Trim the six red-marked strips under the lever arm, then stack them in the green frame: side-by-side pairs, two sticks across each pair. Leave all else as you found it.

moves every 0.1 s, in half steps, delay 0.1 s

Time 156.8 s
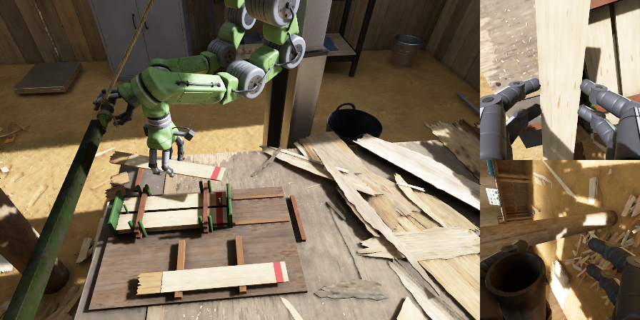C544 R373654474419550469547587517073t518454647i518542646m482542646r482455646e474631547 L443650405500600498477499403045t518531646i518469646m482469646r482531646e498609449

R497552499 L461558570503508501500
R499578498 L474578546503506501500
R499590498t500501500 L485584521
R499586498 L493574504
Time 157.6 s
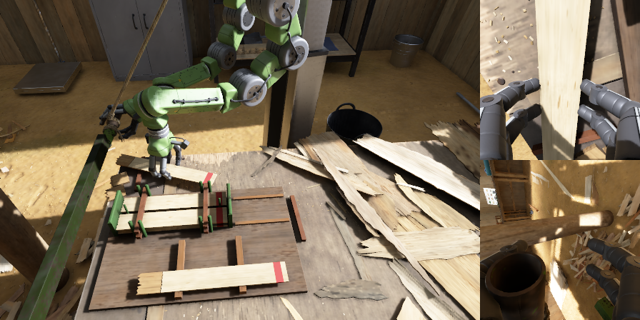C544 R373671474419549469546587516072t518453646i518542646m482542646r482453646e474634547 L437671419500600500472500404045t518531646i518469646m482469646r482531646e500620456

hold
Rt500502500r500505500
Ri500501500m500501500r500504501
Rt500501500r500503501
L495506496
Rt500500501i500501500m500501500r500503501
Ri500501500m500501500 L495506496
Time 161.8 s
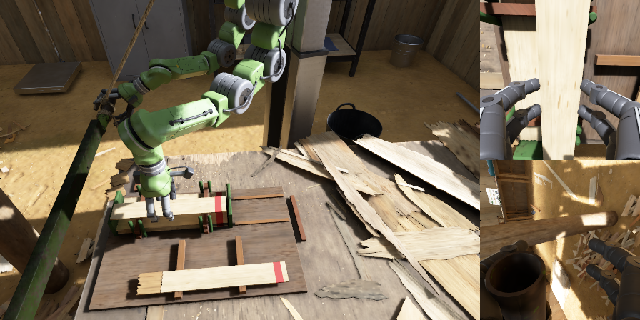C544 R373654474419549469546587517073t518454646i518543646m482543646r482454646e474631547 L447655368499600501509501400045t518531646i518469646m482469646r482531646e489608426

L498508497
L498514497
L498530497
Rm500501500 L498544497e514512524
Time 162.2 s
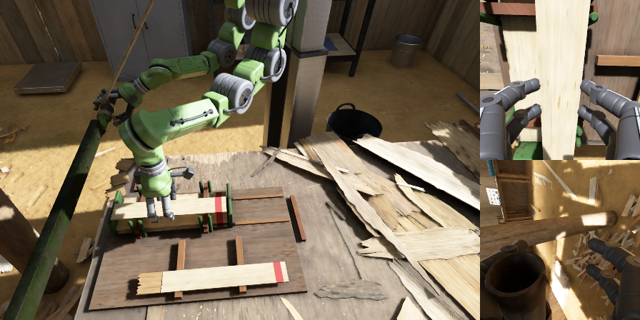C544 R373654474419549469546587517072t518454646i518542646m482542646r482455646e474631547 L447656368499600501509501400045t518531646i518469646m482469646r482531646e489608427

Ri500501500 L498544497e514512524
Re514502515 L497534495e512514521
Rr500501500 L495522496
hold
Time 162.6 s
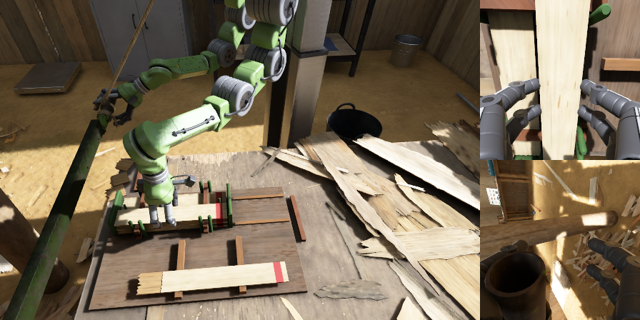C544 R373654474419549469546587517073t518454646i518543646m482543646r482455646e474631547 L447663368499600501509501400045t518531646i518469646m482469646r482531646e489610427

L495506496498500501500
L498506497
hold
Rr500503500 Lt500496500i500507499m500507499r500493499
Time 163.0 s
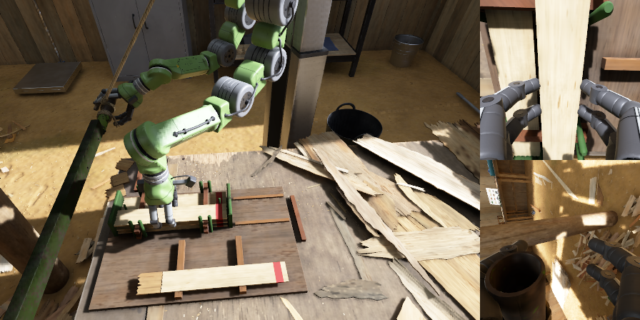C544 R373654474419549469546587517073t518454646i518543646m482543646r482454646e474630547 L447663368499600500509500400045t518531646i518469646m482469646r482531646e490611428

Lt500499500i500502500m500502500r500498500
Rr500503501 Lt500501500i500499500m500499500r500501500
Rr500502501 Li500499500m500499500r500501500
Lt500502500i500498500m500498500r500502500
Lt500502500i500498500m500498500r500502500
Ri500499500 Lt500503500i500497500m500497500r500503500
Rm500499500r500503500 Li500497500
Lt500502500m500498500r500502500
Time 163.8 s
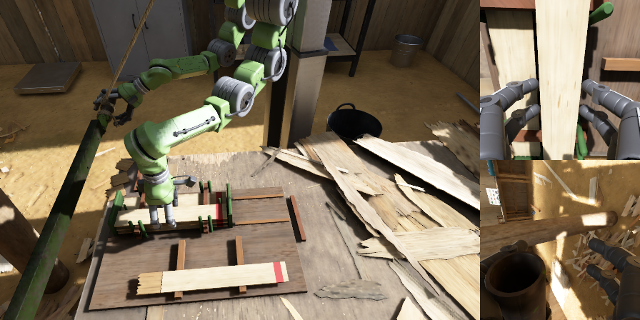C544 R373654474419549469546587517073t518454646i518542646m482543646r482454646e474630547 L447663368499600500509500400054t518535646i518465647m482465646r482535646e490611428

hold
L497502495m500499500r500501500
L497482495
L501462490
Ri500501500m500501500 L524458467
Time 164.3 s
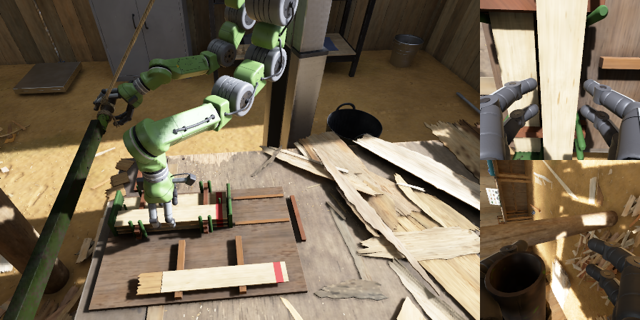C544 R373654474419549469546587517072t518454646i518542646m482542646r482455646e474630547 L447660368499600500509500400055t518536646i518464647m482464646r482536646e490611428

Rr500501500 L550468440
L568486419
L574500413501500497500
Rr500502501 L575508411
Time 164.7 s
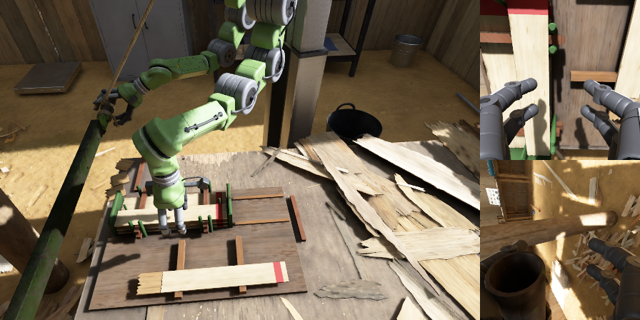C544 R373654474419549469546587517073t518454646i518543646m482543646r482455646e474630547 L458653356499600500509500400056t518536646i518464647m482464646r482536646e492605422

L575512411
L574520413
Ri500499500m500499500r500503500 L572528417
Rr500504500 L559536427
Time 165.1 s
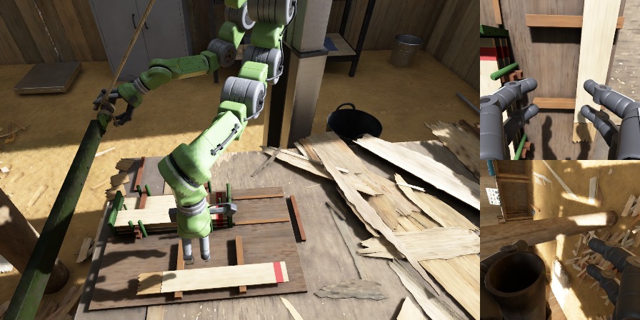C544 R373654474419549469546587517073t518454646i518543646m482543646r482454646e474630547 L475655339500600501509501400056t518536646i518464647m482464646r482536646e496601410

Rt500502500i500498500m500498500r500505500 L547540439
Ri500499500m500499500r500503500 L531538455
L519534470
Rt500501501i500501500m500501500r500502501 L506524482
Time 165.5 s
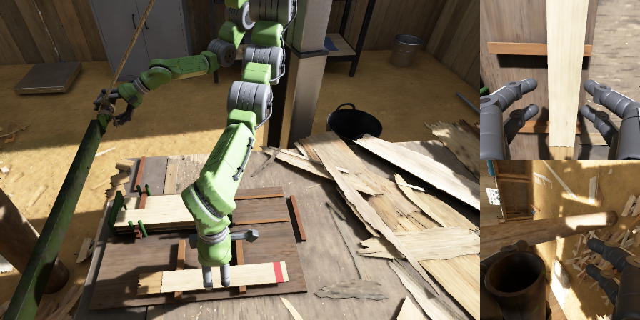C544 R373654474419549469546587517071t518454646i518542646m482541646r482456646e474630547 L484661329500600501509501400056t518536646i518464647m482464646r482536646e500599401

Rr500501501
Rt500500501
hold
Rt500501500 L498506492
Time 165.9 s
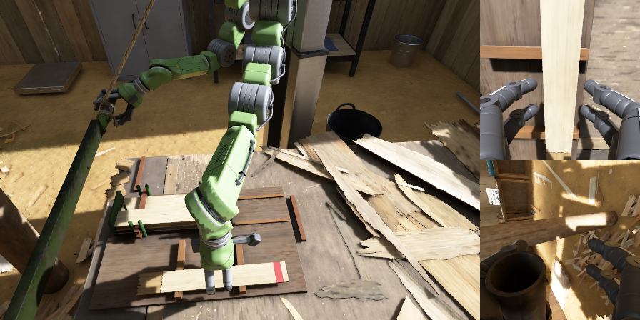C544 R373654474419549469546587517073t518453647i518542646m482542646r482454646e474630547 L485663328500600500509500400056t518536646i518464647m482464646r482536646e501599400

Rt500503500i500498500m500498500r500505500
Rt500504500i500496500m500496500r500506500
Rt500504500
Rt500502500i500499500m500499500r500503500 Lt500501500i500499500m500499500r500501500
Ri500501500m500502500 L496518493
Rt500499500i500502500r500501500 L496534493
Ri500503500 L496540493
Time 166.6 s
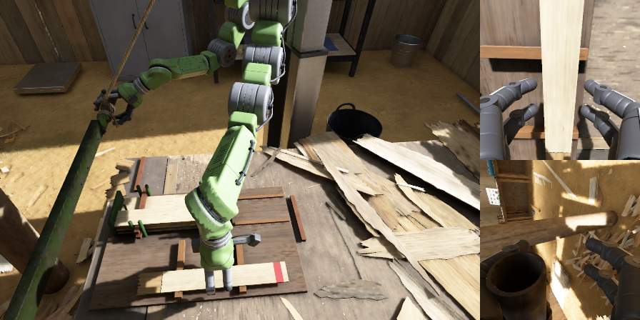C544 R373654474419549469546587517068t518455646i518539646m482539646r482457646e474630547 L485663328500600500509500400057t518537646i518464646m482464646r482536646e501600400

Rm500502500r500500501 L498534492
L498524492499500498500
hold
Ri500501500
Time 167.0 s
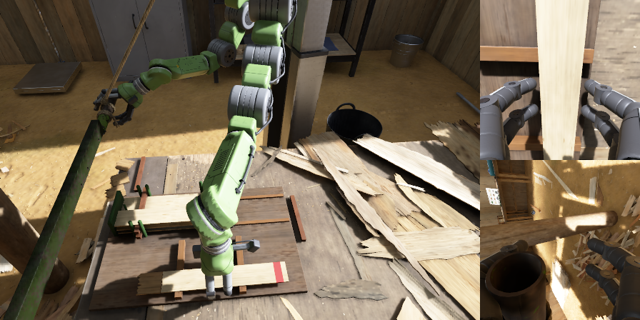C544 R373654474419549469546587517072t518454646i518542646m482542646r482455646e474630547 L485669328500600500509500400057t518537646i518464646m482464646r482537646e501601400

Rm500501500
Rr500503500
Ri500499500m500499500
Rt500502500r500504500
L499508494
Rt500501500r500502500
Ri500501500m500501500
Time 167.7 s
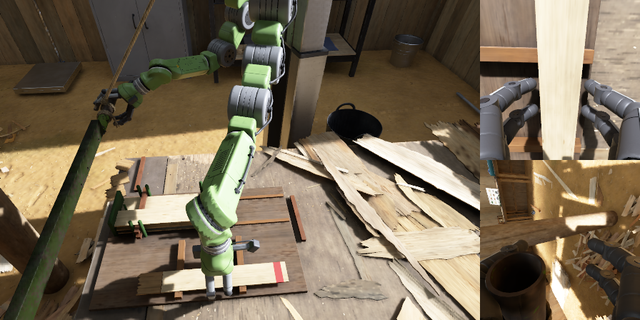C544 R373654474419549469546587517071t518454646i518542646m482542646r482455646e474630547 L485669328500600499509499400057t518537646i518464646m482464646r482537646e501602400

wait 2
Lt500496500i500504500m500504500r500496500
Lt500495500i500505500m500505500r500495500
hold
Lt500495500i500505500m500505500r500495500
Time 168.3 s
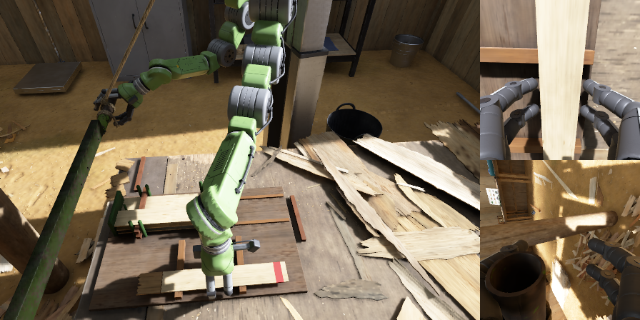C544 R373654474419549469546587517072t518454646i518542646m482542646r482455646e474630547 L485669328500600499509499400052t518534646i518466647m482466646r482534646e501602400

Lt500497500
Rm500501500 Lt500494499i500509498m500509498r500491498
L495500496t500494499i500510498m500510498r500490498
L491480505
Re514506515 L484458519500504500500e505498539
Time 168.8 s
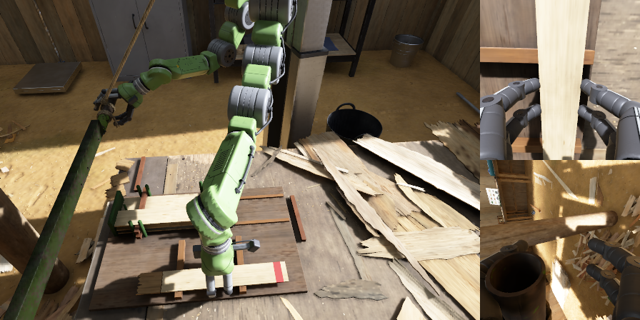C544 R373654474419549469546587517072t518454646i518542646m482543646r482455646e474630547 L485669328500600500509499400046t518531646i518469646m482469646r482531646e501602400

L473438540502506499500
L463434559502508499500
L453448577502510499500
L446468589503512501500
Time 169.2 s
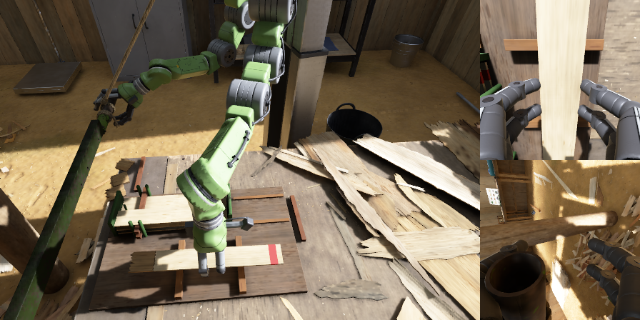C544 R373654474419549469546587517072t518454646i518542646m482543646r482455646e474631547 L481657337501600499506499400046t518531647i518469646m482469646r482531646e500601408

L443486595503512501500
L443498595502512499500
L442504598503514498500
L442506598504514500500
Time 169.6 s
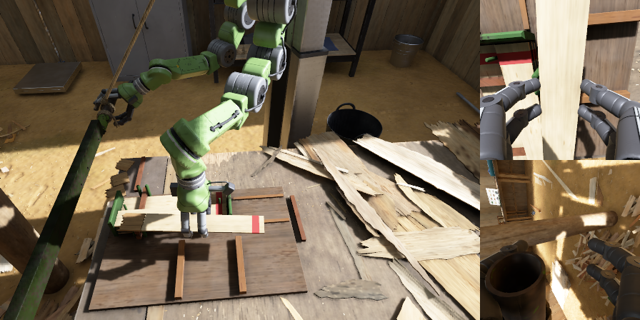C544 R373654474419549469546587517072t518454646i518542646m482543646r482455646e474631547 L470651357500600498497498400046t518531647i518469646m482469646r482531646e498605424

L442506598503514501500
L442508601502514499500
L442506601502514499500
L441506599502514499500
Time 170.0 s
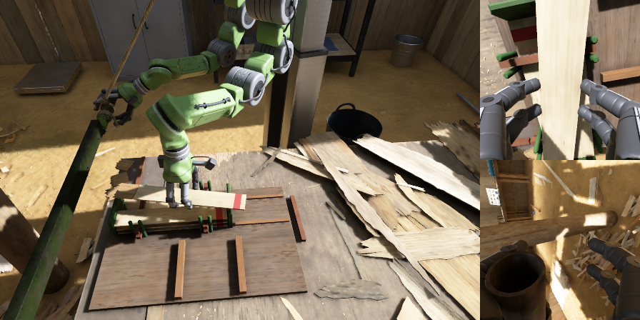C544 R373654474419549469546587517072t518454646i518542646m482543646r482455646e474631547 L459651378500600498487498401046t518531647i518469646m482469646r482531646e498608438

L442506598503512501500
L443508600503512501500
L442510598503512501500
R499522498 L443518595502512499500
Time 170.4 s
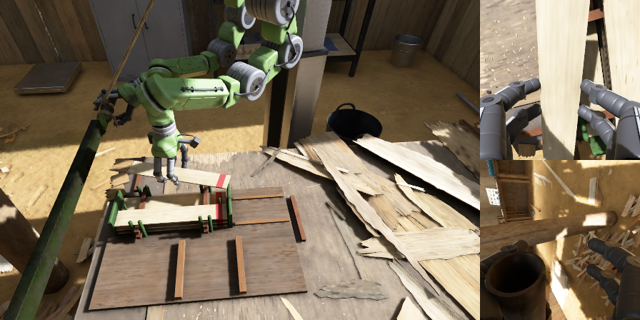C544 R373654474419549469546587517072t518454646i518542646m482543646r482455646e474631547 L447651399500600498479498402046t518531647i518469646m482469646r482531646e499610448

R497544499 L450542584502510499500
R497568499 L462564565503508501500e518528534
R499588498 L477580535
R499590498 L490578511
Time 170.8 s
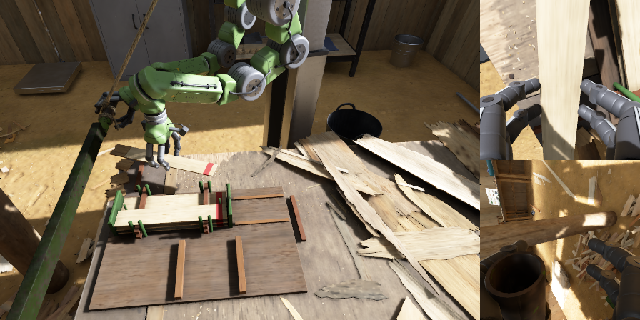C544 R373658474419549469546587517073t518454646i518542646m482543646r482454646e474632547 L438658417501600498472499404046t518531647i518469646m482469646r482531646e499614454

R499578498m500499500r500504501 L496562498
R499560498i500499500 L497546495
R499542498m500498500r500505501 L497526495
hold
